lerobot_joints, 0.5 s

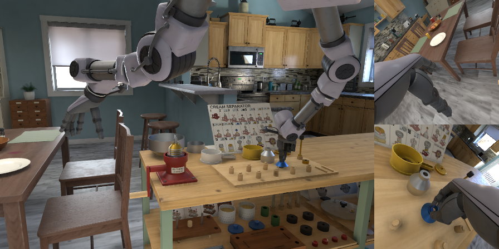R joints -30 35 60 -10 -37 115, 108 -672 858, 0 0 -100, -1 -100 0, 13, tips 15 32 124, 22 60 126, 5 61 125, -11 40 60, -27 38 55. L joints 34 -19 55 157 54 -167, 641 -27 1046, 0 0 -100, -100 0 0, 96, tips 15 12 123, 26 -105 124, 5 -106 125, -16 -106 122, -40 -102 103. Torso joints 712. Base. Camera -34 564 1241, 45 -87 -19, -89 -46 0
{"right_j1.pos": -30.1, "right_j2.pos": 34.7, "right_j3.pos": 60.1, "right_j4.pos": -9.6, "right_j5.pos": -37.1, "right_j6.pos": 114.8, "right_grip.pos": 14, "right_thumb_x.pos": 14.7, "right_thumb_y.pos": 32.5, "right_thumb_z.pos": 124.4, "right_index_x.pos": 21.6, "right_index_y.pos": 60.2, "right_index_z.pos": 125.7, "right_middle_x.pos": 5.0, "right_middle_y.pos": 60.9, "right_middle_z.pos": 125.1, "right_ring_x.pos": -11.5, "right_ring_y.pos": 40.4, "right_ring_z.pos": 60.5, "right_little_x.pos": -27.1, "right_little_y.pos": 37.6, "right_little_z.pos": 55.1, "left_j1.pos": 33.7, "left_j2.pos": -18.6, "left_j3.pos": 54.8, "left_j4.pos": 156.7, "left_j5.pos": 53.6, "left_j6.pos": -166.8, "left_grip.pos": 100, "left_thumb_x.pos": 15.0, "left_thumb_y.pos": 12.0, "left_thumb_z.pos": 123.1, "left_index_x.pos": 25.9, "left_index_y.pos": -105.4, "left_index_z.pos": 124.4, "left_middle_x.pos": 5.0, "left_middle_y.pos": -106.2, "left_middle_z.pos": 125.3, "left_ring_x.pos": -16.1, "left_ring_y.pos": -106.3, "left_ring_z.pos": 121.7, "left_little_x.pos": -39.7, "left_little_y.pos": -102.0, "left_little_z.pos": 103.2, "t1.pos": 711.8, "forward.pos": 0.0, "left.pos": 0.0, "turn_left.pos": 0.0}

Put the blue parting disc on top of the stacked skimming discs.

{"right_j1.pos": -35.2, "right_j2.pos": 37.8, "right_j3.pos": 68.1, "right_j4.pos": -6.4, "right_j5.pos": -41.2, "right_j6.pos": 116.1, "right_grip.pos": 0, "right_thumb_x.pos": 15.9, "right_thumb_y.pos": 43.5, "right_thumb_z.pos": 121.5, "right_index_x.pos": 20.6, "right_index_y.pos": 54.0, "right_index_z.pos": 123.5, "right_middle_x.pos": 5.0, "right_middle_y.pos": 56.9, "right_middle_z.pos": 123.2, "right_ring_x.pos": -11.5, "right_ring_y.pos": 41.6, "right_ring_z.pos": 56.4, "right_little_x.pos": -27.2, "right_little_y.pos": 38.8, "right_little_z.pos": 51.6, "left_j1.pos": 33.7, "left_j2.pos": -18.6, "left_j3.pos": 54.8, "left_j4.pos": 156.7, "left_j5.pos": 53.6, "left_j6.pos": -166.8, "left_grip.pos": 100, "left_thumb_x.pos": 15.0, "left_thumb_y.pos": 12.0, "left_thumb_z.pos": 123.1, "left_index_x.pos": 25.9, "left_index_y.pos": -105.4, "left_index_z.pos": 124.4, "left_middle_x.pos": 5.0, "left_middle_y.pos": -106.2, "left_middle_z.pos": 125.3, "left_ring_x.pos": -16.1, "left_ring_y.pos": -106.3, "left_ring_z.pos": 121.7, "left_little_x.pos": -39.7, "left_little_y.pos": -102.0, "left_little_z.pos": 103.2, "t1.pos": 711.9, "forward.pos": 0.1, "left.pos": -0.1, "turn_left.pos": 0.0}
